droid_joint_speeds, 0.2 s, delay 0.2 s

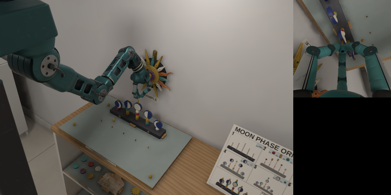R joints -3 39 74 -34 -91 -126, 613 -38 212, 0 0 -100, -51 86 0, 14, tips 0 -15 152, 14 8 152, -13 7 151. Torso joints 803. Base. Camera -302 -552 952, 72 37 -58, 50 -86 8

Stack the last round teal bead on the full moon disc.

[0.00, -0.02, -0.07, 0.00, 0.07, 0.05, 1.00, 0.000, 0.000, 0.000, 0.000, 0.000, 0.000, 0.000, 0.000, 0.000, 0.000, 0.000, 0.000, 0.00]
